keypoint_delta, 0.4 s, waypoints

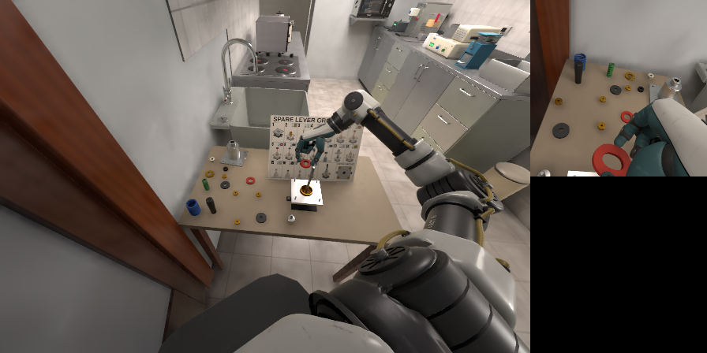R 153 426 459, -12 93 -35, -92 3 40, 18, tips 15 24 124, 15 71 125, 6 43 73, -10 41 65, -22 39 59. Base. Head -29 46. Camera 672, 1 75 67, 100 -2 0

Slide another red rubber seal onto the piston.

R526506501511501504514498486t500502500i500499500m500500500l500500500 B500500500
